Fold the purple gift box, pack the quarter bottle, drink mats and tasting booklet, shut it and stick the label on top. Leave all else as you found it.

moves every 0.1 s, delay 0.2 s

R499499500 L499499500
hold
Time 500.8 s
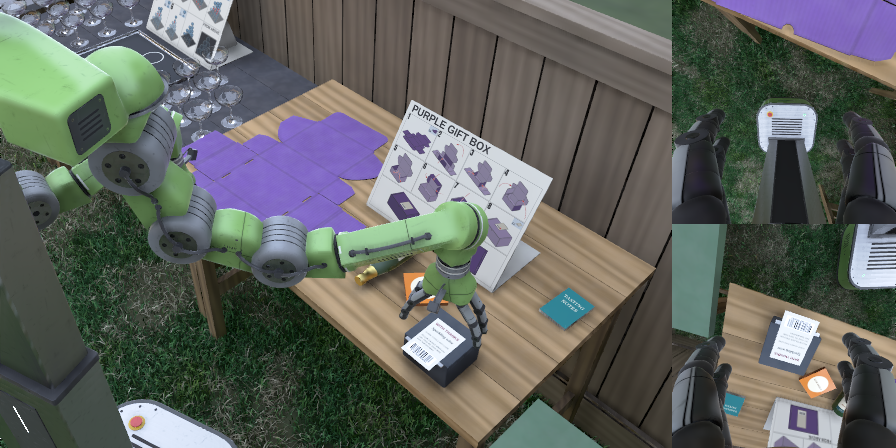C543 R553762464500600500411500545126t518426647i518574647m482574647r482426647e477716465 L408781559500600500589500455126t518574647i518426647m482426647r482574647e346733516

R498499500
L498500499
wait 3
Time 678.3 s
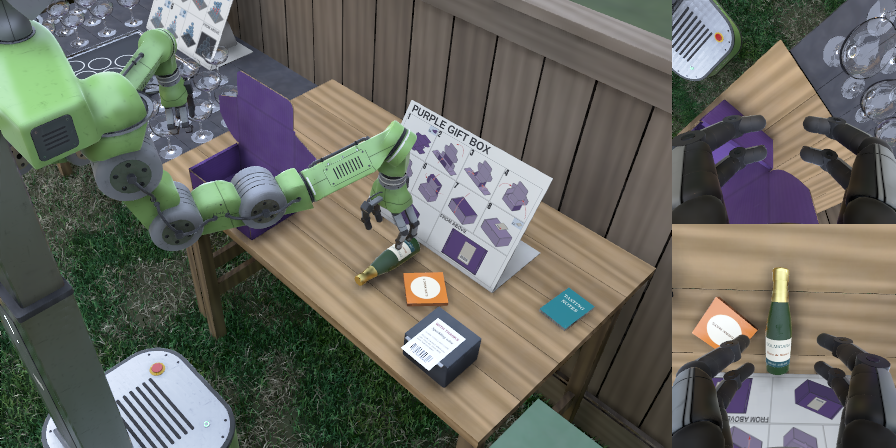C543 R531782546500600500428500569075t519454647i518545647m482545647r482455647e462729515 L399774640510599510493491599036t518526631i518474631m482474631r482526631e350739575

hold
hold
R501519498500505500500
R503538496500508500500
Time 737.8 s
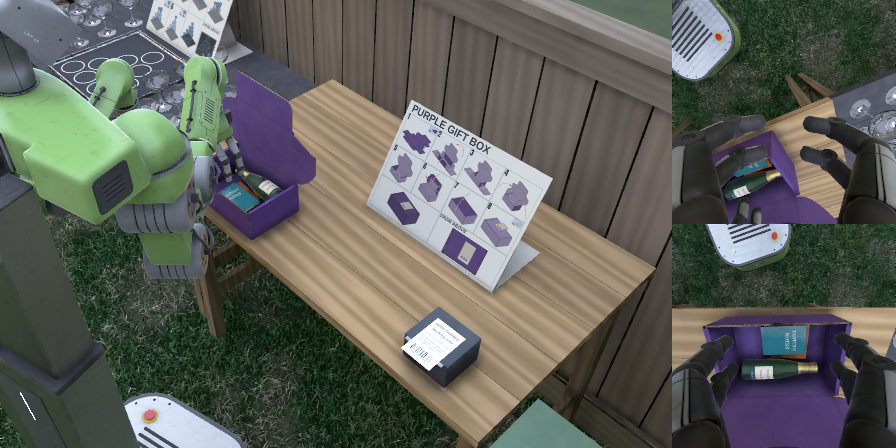C543 R427771594499600500430500572114t518435647i518565647m482565647r482435647e428721518 L379775607507599512468491594036t518526631i518474631m482474631r482526631e349739531

B486542476
B483549471
B481555467
B481557465
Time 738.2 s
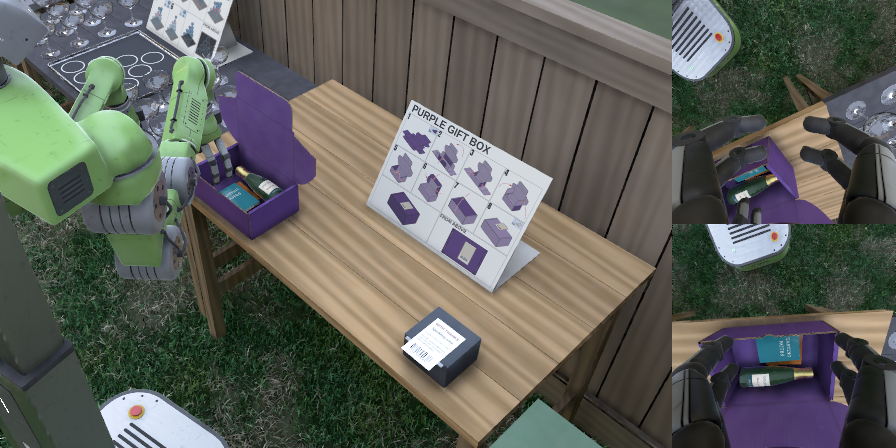C543 R419770594499600500435499576114t518435647i518565647m482565647r482435647e417721518 L372774609508599512474491596036t518526631i518474631m482474631r482526631e339739535

B481558465
B481556467
B482552469
B484545473
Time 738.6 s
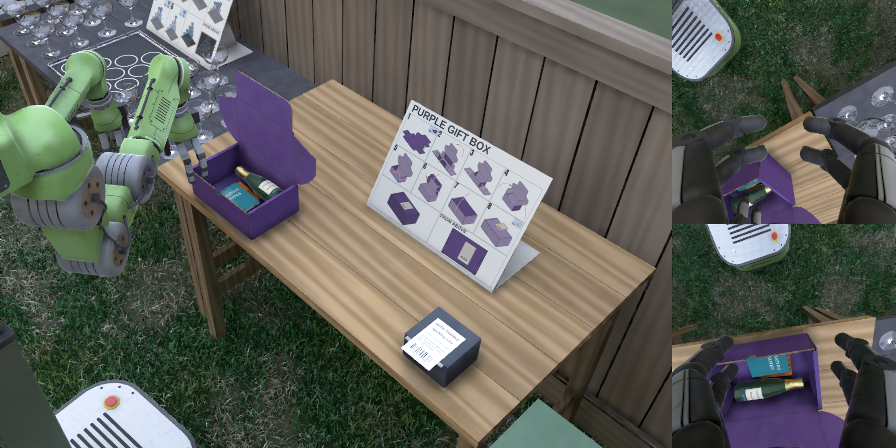C543 R405770595500600500443500582114t518435647i518565647m482565647r482435647e397721519 L360774616509599511484491598036t518526631i518474631m482474631r482526631e321739545

B487537478
B490527484
B494516490
hold
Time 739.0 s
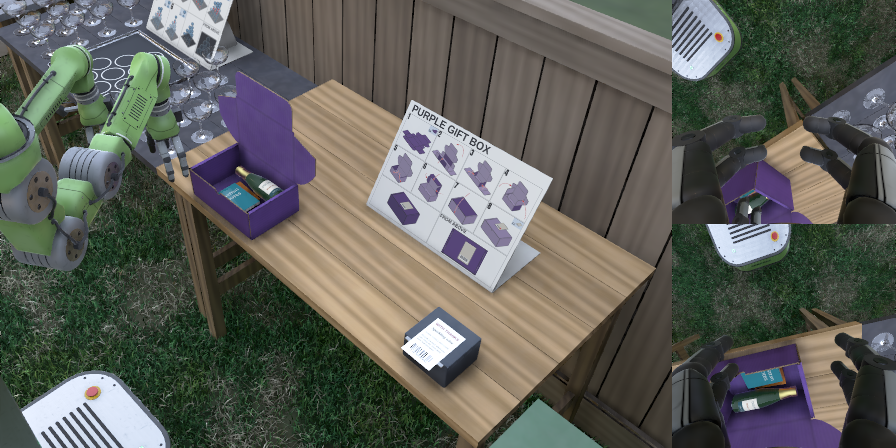C543 R395770597500600500449500586114t518435647i518565647m482565647r482435647e380721522 L352775621510599510491491599036t518526631i518474631m482474631r482526631e307739554

hold
hold
hold
hold
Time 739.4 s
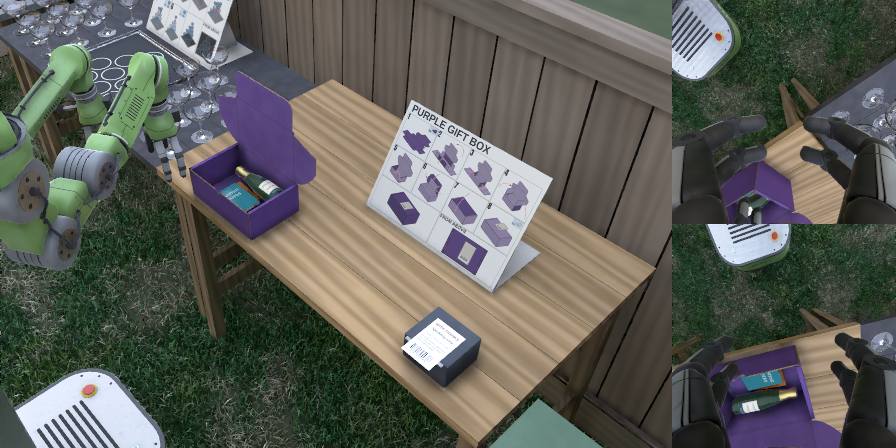C543 R395771597499600500450500587114t518435647i518565647m482565647r482435647e376721523 L352775621510599510492491599036t518526631i518474631m482474631r482526631e304739556

hold
R499499499 Lt500503503i500497503m500497503r500503503
Lt500511510i500485512m500485512r500515512
Lt500532517i500467517m500467517r500533517
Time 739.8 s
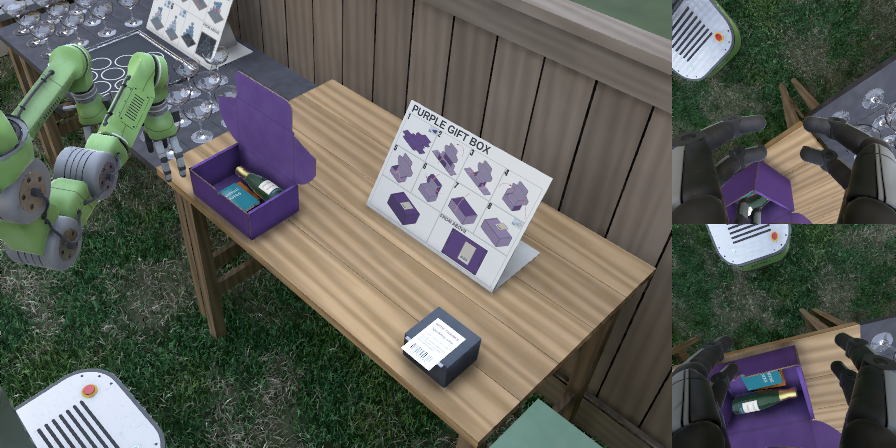C543 R394771597500600500450500587114t518435647i518565647m482565647r482435647e376721523 L351775621510599510492491599036t518526631i518474631m482474631r482526631e304739556

Lt500541513i500459512m500458512r500541512
Li500471505m500471505r500529505
Lt500518499i500482499m500482499r500518499
Lt500507498
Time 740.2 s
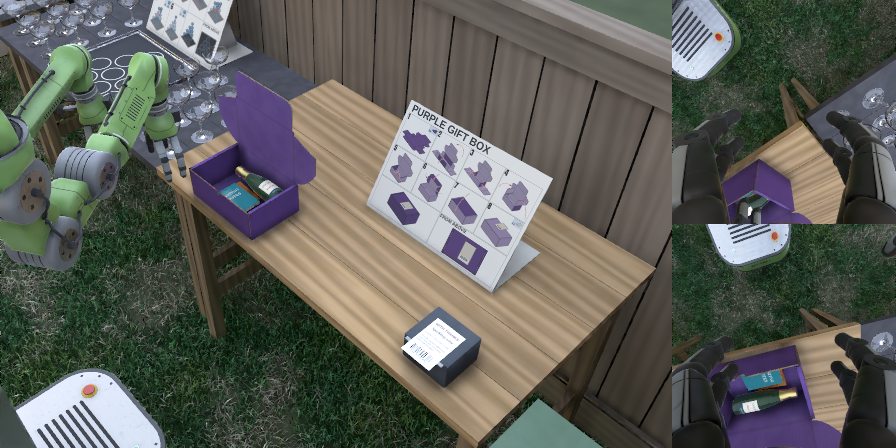C543 R395771597500600500450500587114t518435647i518565647m482565647r482435647e376721523 L352775621510599510492491599109t518562648i518437648m482437648r482563648e304739556

hold
R501499498i500499500r500501500 Lt500499500i500501500m500501500r500499500
R513498492502496499500t500506500i500493500m500494500r500506500 L508497502500502497500t500490500i500507500m500507500r500492500
R529496484504491498500t500511500i500488500m500489500r500512500 L517494506499504493500t500486500i500512500m500512500r500488500
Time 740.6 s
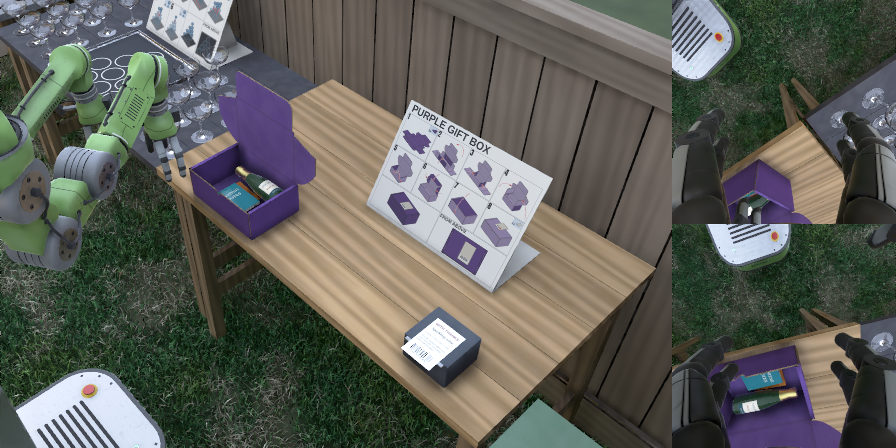C543 R394771597500600500450500587114t518435647i518565647m482565647r482435647e376721523 L351775621510599510492491599126t518573646i518426647m482426647r482574646e304739556

R539495478506488497500t500511500i500488500m500489500r500512500 L523492508499505491500i500511500m500511500r500489500
R541495477506487496500t500508500i500488500m500489500r500512500 L524491509499505491500t500493500i500511500m500511500r500489500
R541495477506487496500t500505500i500488500m500489500r500512500 L523491510499505491500t500495500i500511500m500511500r500488500
R541495477506487497500t500504500i500488500m500489500r500512500 L523491510498505490500t500496500i500511500m500511500r500489500
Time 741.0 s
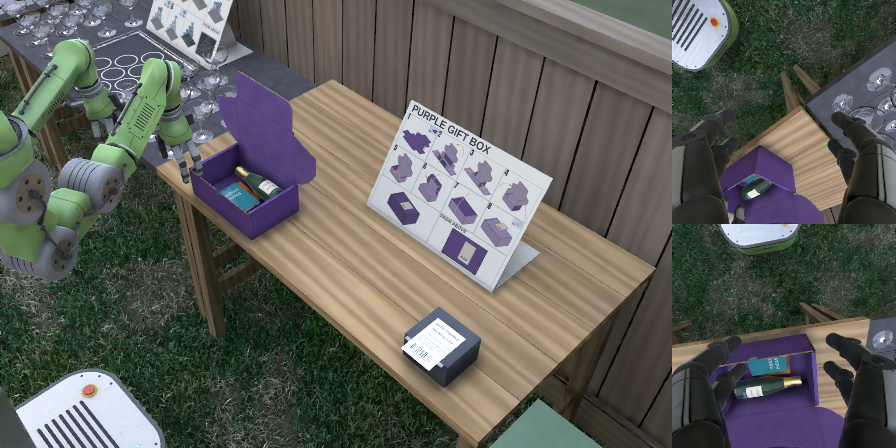C543 R407769591502600507439496579092t518446647i518554647m482555647r482447647e379724517 L359772625520598508497493600105t518560647i518438647m482438647r482562647e306739559

R540495477505487497500t500505500i500488500m500489500r500512500 L523492510499505490500t500495500i500511500m500511500r500489500
R540494477505487496500t500507500i500488500m500488500r500512500 L524492510499505490500t500494500i500511500m500511500r500488500
R541495478506487496500t500509500i500489500m500488500r500511500 L523492509499505490500t500493500i500511500m500511500r500488500
R541495478506487496500t500509500i500495500m500490500r500505500 L523491509499506490500t500492500i500511500m500511500r500488500
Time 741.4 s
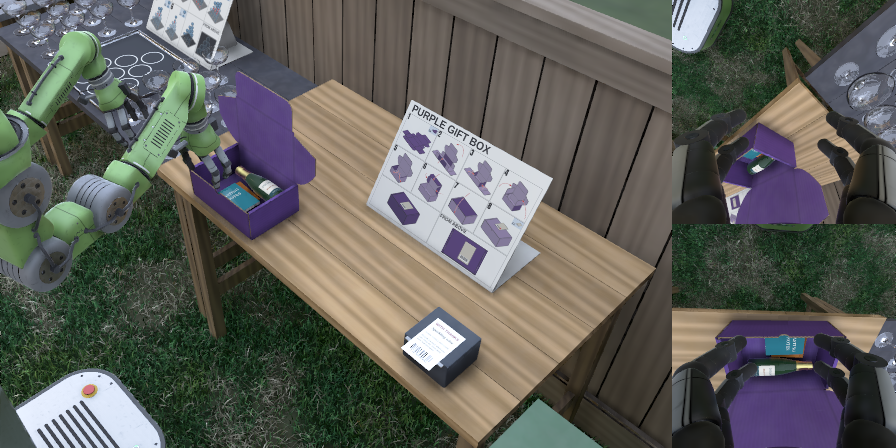C543 R425767582504599517424492565072t518452647i518540647m482542647r482460647e384729509 L370769629534594503504495600087t518554647i518451647m482451647r482548647e309738566

R541495477506487496500t500510500i500496500m500495500r500504500 L523491510499505490500t500491500i500512500m500512500r500488500
R541494477506487496500t500504500 L524492510499505490500t500491500i500510500m500510500r500495500
R540495478506487496500t500508499i500485497m500486497r500515497 L523492510499505490500t500491500i500505500m500505500r500495500
R540494478506487496500t500503500i500499500m500499500r500501500 L523492510499505490500t500490500i500504500m500504500r500497500
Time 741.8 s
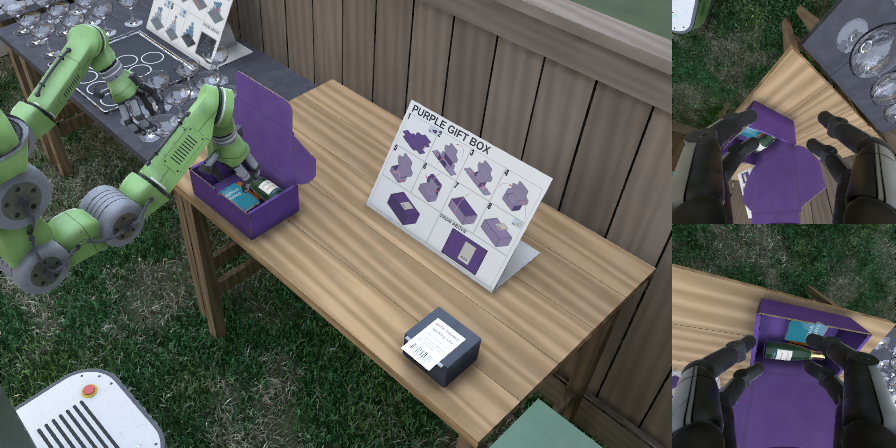C543 R443765574505596527413491548053t518463647i518532647m482532647r482468647e391732504 L381765634547588498512496599063t518544647i518464647m482464647r482534647e313737573

R540494478506487496500t500505500 L523493510499505490500t500496500i500507499m500507499r500493499
R540494479506487496500 L523494511499505489500i500501500m500501500r500499500
R539494482506487496500 L522494512499506489500t500496500i500500499m500500499
R537493487507486496500m500501500 L522495513498506489500t500490498i500510497m500510497r500490497
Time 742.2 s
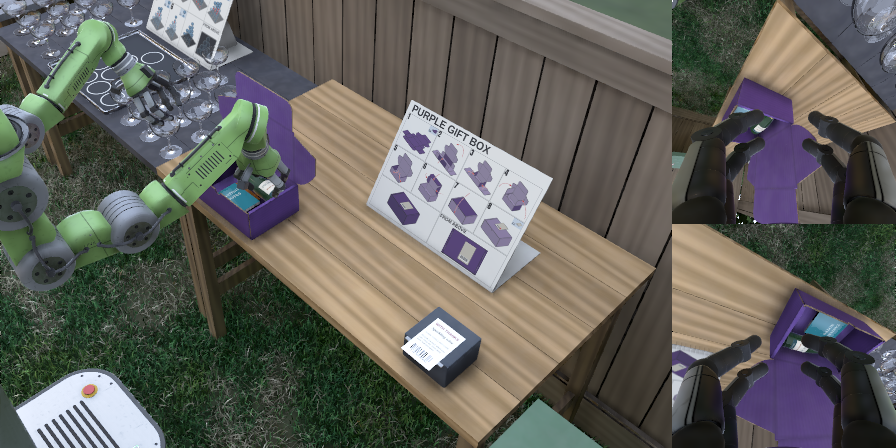C543 R461763565503593536404492529045t518468647i518529646m482529647r482471647e400732500 L391762639558581492519496598048t518535647i518471647m482471647r482529646e316735580

R532491498508484495500 L521496514498505489500t500499500i500499500m500499500r500501500
R528489509509482494500 L521497515499505489500t500499500
R523487520509480494500 L521497516499506489500t500502501
R519486528510479494500 L521498516499506489500
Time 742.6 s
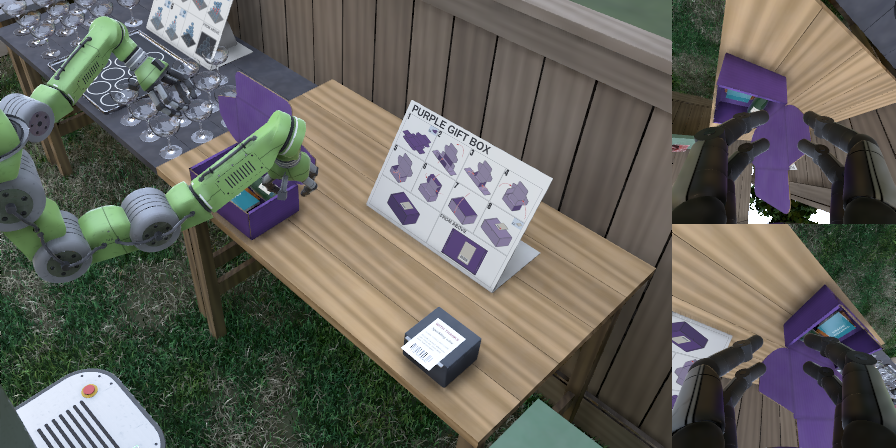C543 R476759563499589546400496505045t518469647i518530647m482531647r482470647e411729498 L401760645569570484527495596040t518530646i518474646m482474646r482526646e320733588

R518486532510479494500 L520498516499506489500r500501500
R517486533510479494500 L520498516498505489500
R511489524508486495500 L514498512499503492500
R503494510504494497500 L505499504500501496500
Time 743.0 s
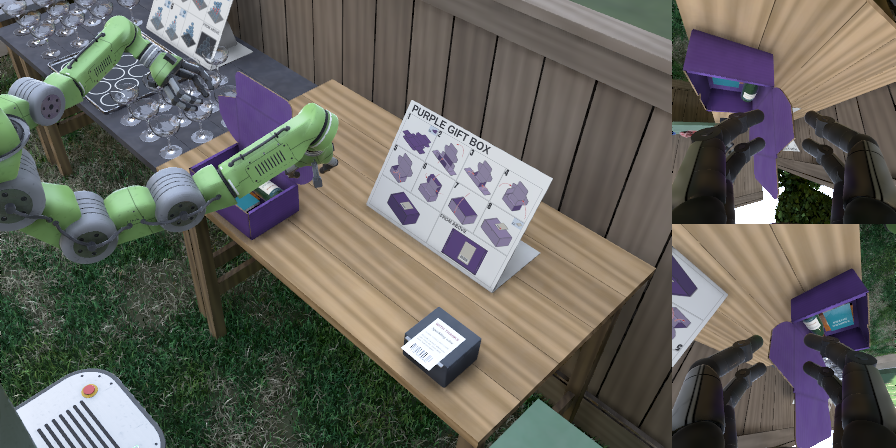C543 R485754575489582557404505474045t518470647i518530647m482531647r482470647e424721503 L411759652578558475535492593045t518530647i518470647m482470647r482531647e325728598

hold
hold
hold
hold
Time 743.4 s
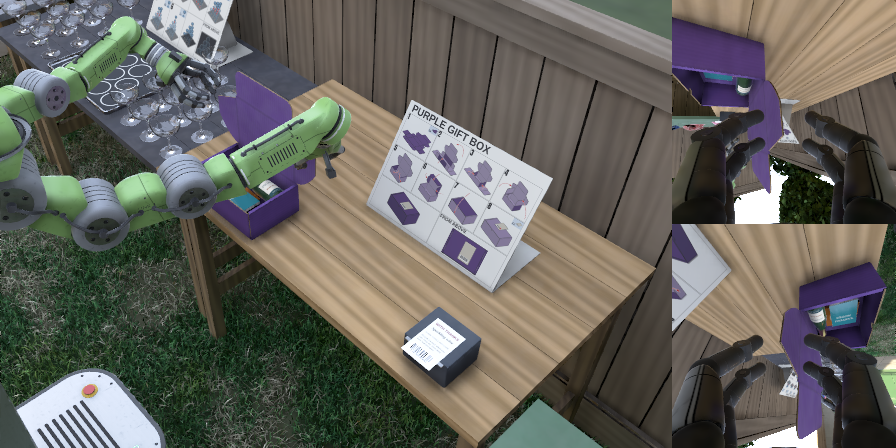C543 R487752580486579560407509465045t518470647i518530647m482531647r482470647e429715506 L414759654580553473537491593045t518530647i518470647m482470647r482531647e327726603

hold
R499499501 L501500500
hold
hold
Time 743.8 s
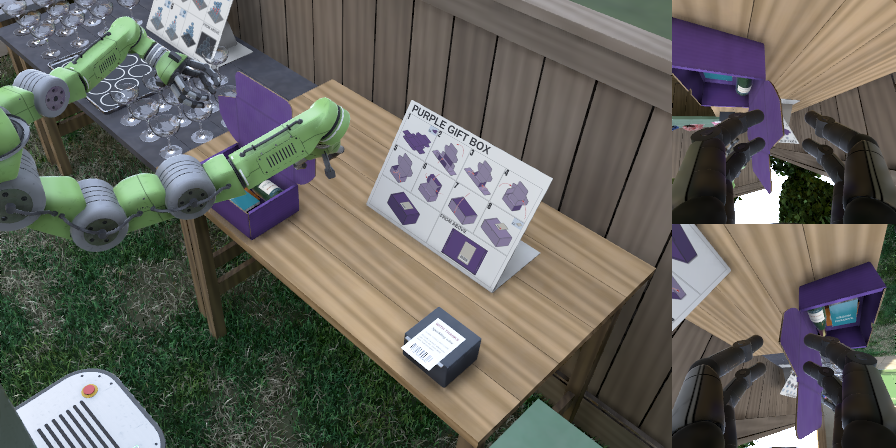C543 R487752580486579560407509465045t518470647i518530647m482531647r482470647e428715506 L414759654580554474537491593045t518530647i518470647m482470647r482531647e327726602

R498499498
hold
R498502500t500504500i500496500m500496500r500504500 L501501498t500496500i500504500m500504500r500496500
R496509505t500505500i500495500m500495500r500505500 L507506494t500494500i500505500m500505500r500495500
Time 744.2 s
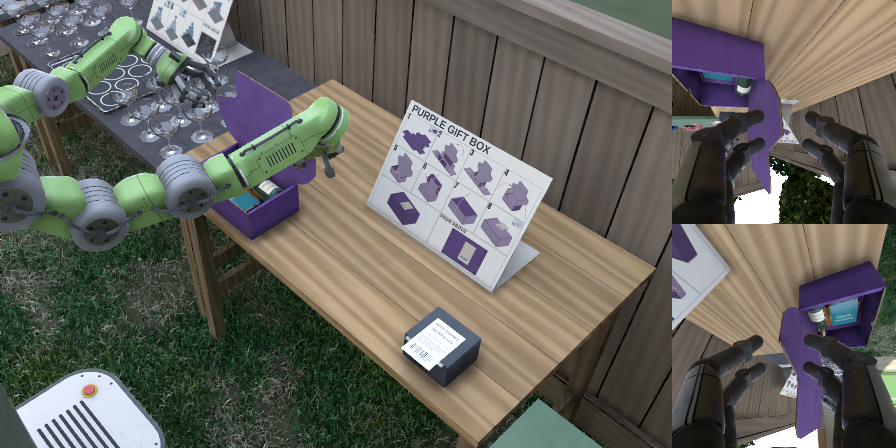C543 R487752580486579560407509465045t518470647i518530647m482531647r482470647e428715507 L414759654580554474537491593045t518530647i518470647m482470647r482531647e327725603

R494515510t500505500i500495500m500494500r500505500 L513511489r500495500
R493518511t500505500i500495500m500494500r500505500 L515512488t500494500i500505500m500505500r500495500
R493518511t500505500i500495500m500494500r500505500 L515512488t500494500i500505500m500505500r500495500
R493518511t500505500i500495500m500494500r500505500 L514512488t500494500i500505500m500505500r500495500
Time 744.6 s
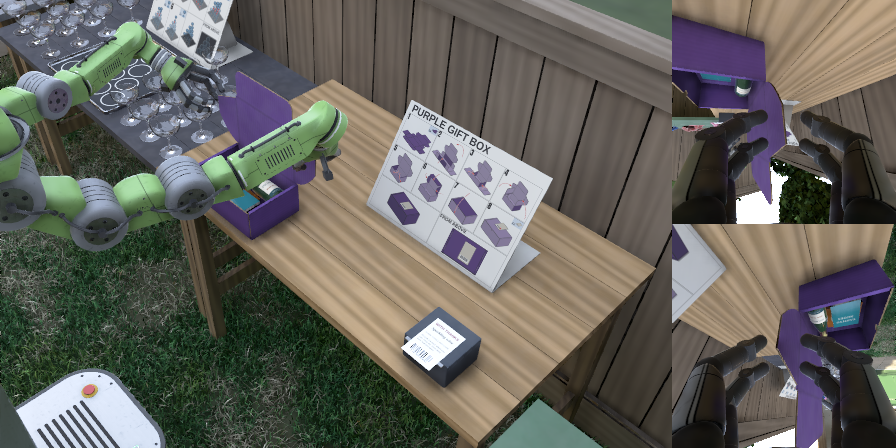C543 R486757583486579560407509465035t518475646i518526647m482526647r482474647e428717508 L418762652580554473537491593035t518525647i518474647m482474646r482526647e328727602

R492515509t500505500i500495500m500494500r500505500 L512510488t500494500i500505500m500505500r500495500
R492509502t500505500i500495500m500494500r500505500 L504506490t500495500i500505500m500505500r500495500
R491502497500500500500t500505500i500495500m500494500r500505500 L497501491t500495500i500505500m500505500r500495500
R491499494499500501500t500505500i500495500m500494500r500505500 L494499492499500501500t500495500i500505500m500505500r500495500
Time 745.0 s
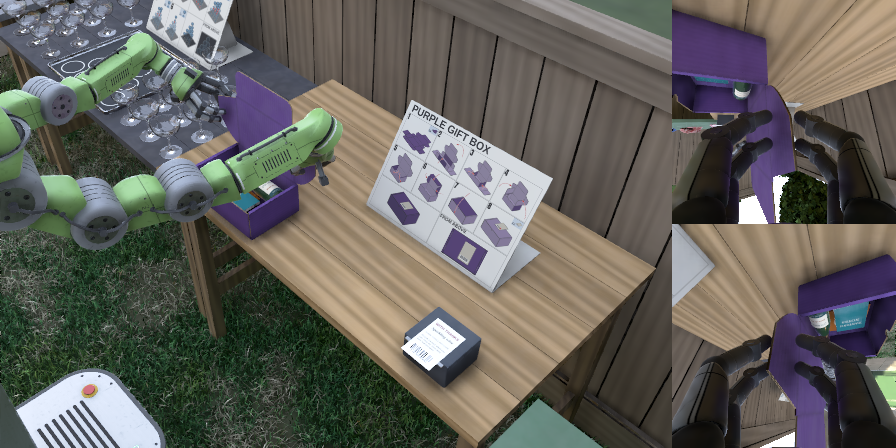C543 R483764588486579560407509465023t518481646i518520647m482519647r482480647e426720510 L424768647580554473537491593021t518517647i518480647m482480646r482520647e331729599

R491499494t500505500i500495500m500494500r500505500 L493499492t500495500i500505500m500505500r500495500
R492500494499500501500t500499500i500495500m500494500r500505500 L493499492499500501500t500499500i500505500m500505500r500495500
R492500495499500501500t500499500i500495500m500499500r500505500 L494500492i500505500m500505500r500495500
R491499494499500501500i500495500r500505500 L494500492499500501500i500505500m500505500r500495500
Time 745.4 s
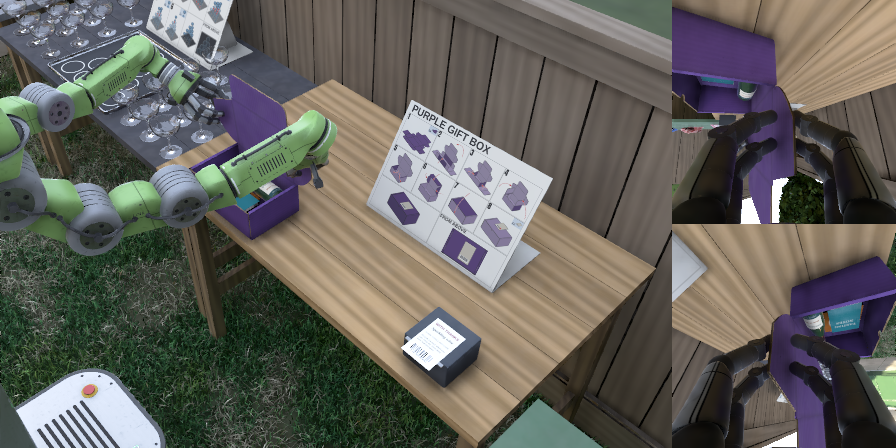C543 R480764586485580559407508465013t518485647i518514647m482513647r482486647e424723509 L422768644580554473537492593011t518512647i518485647m482485647r482515647e330731597

R491500495500502501500i500495500r500505500 L494500491499498500500i500505500m500505500r500495500
R490500496501509501500i500495500r500506500 L495500490499491499500i500505500m500505500r500495500
R489500496501515501500i500495500r500506500 L496500488499485499500i500505500m500501500r500495500
R488500496501517501500t500509496i500491495m500489495r500510495 L496500487499483499500t500495498i500503498m500504498r500497498
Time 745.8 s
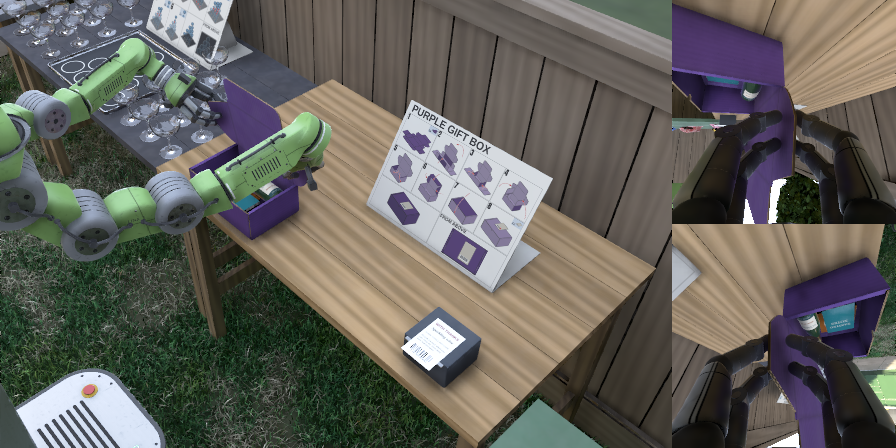C543 R477765584486580559405507468010t518483647i518509647m482512647r482491647e421726507 L420768642580555475534493594008t518515648i518491647m482490647r482509647e328734593

R488500497502518501500t500519491i500478487m500475487r500522486 L497500487500482498500t500483493i500516491m500518491r500483491
R488501499502518500500t500528486i500469478m500463477r500531477 L498501487500481498500t500474487i500527482m500531481r500471482
R489500500502518500500t500525487m500463476r500532477 L499501488499481498500t500473485i500530479m500536475r500466476
R489500501502518501500m500465478 L501501488499482498500i500528480m500535476
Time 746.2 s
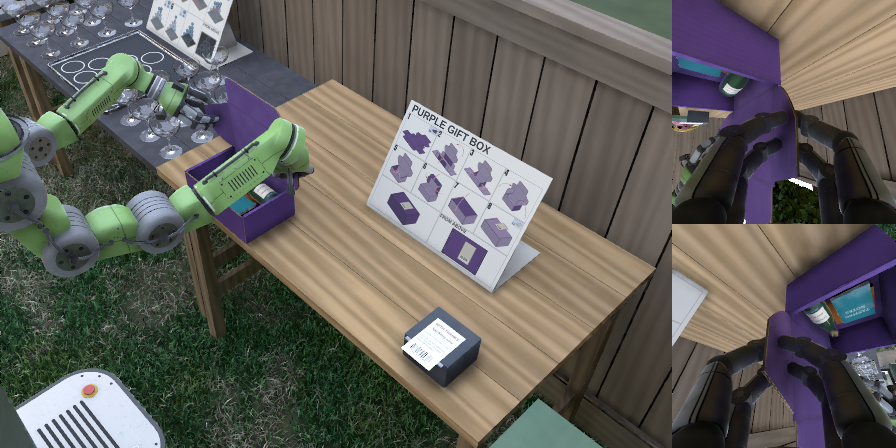C543 R473765582501579562400506494000t518487645i518500643m482510646r482496645e411735503 L419768637585553496509493599000t518512646i518498644m482492646r482507646e321744580

R489501503502519501500t500523488m500467478r500533476 L502501489499481497500m500534477
R489501504503518501500 L502501489499481497500
R488501504503518500500r500533477 L502501488499482497500
R488501504503518500500 L504501488500482497500
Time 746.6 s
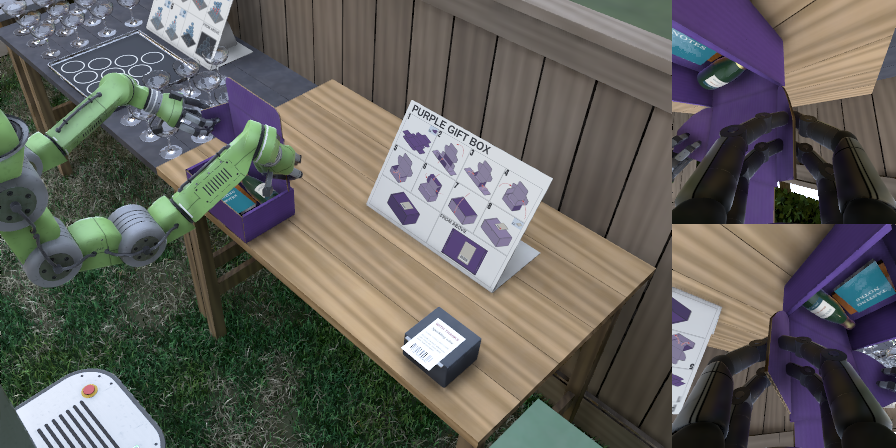C543 R469765582518578561402505521000t518488645i518501643m482508645r482495645e401741500 L419769633584551519481495598000t518511646i518498643m482494645r482506645e316750567

R488501505504518500500 L504502488500481497500
R488501506504517500500 L505502488500482496500
R488501506504517500500 L505502488500482496500
R488502507505517499500 L506502488501482496500
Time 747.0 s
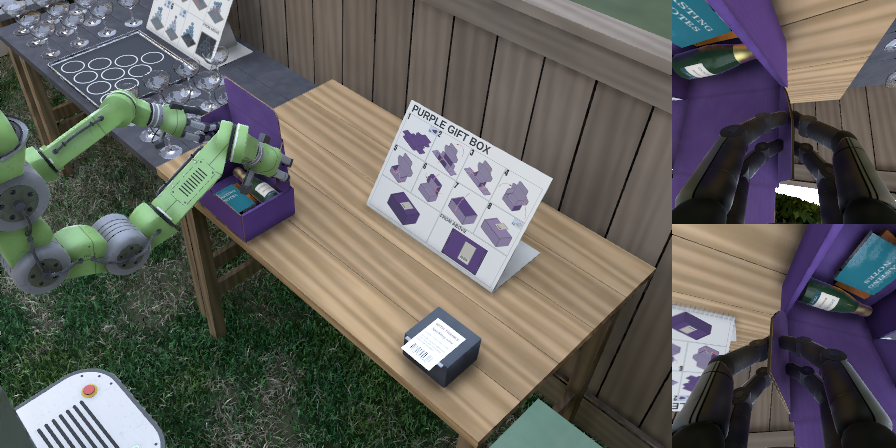C543 R466766583534575557412504547000t518488645i518501643m482507645r482494646e393746498 L419769629577549541455497589000t518510645i518498643m482494645r482507646e312752557

R488503507505517498500 L506503488502483495500
R488503506506517498500m500469480 L505504488502483494500t500477488i500529480m500531479
R488505505508514497500 L504505489503485492500
R488509501510508493500 L500508490507490489500
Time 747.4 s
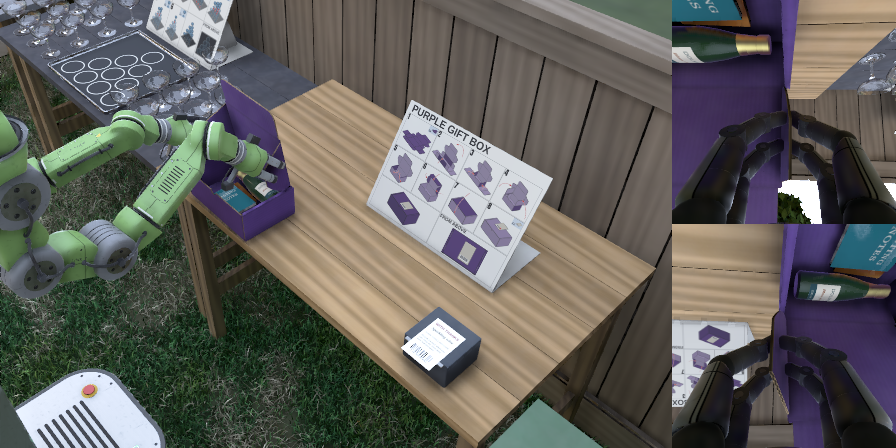C543 R462767584549571550427501569000t519488645i518501643m482506645r482494646e386749497 L421770625567543560433499574000t519509645i518497643m482495645r482507646e311754552

R487513496512504489500 L496512491511496487500
R488516494513501486500 L494514491514499487500
R489518494512499486500t500521489i500472480 L495516492514500487500
R491520494512498486500 L496517493514501487500
